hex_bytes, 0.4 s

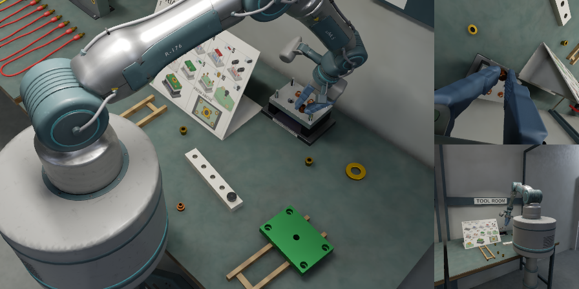R 234 993 923, -31 94 15, -83 -34 44, 14. Base. Camera 1156, 0 79 62, 100 0 0

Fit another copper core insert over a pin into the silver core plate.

5277FC8047F57CA89AFFF800800800
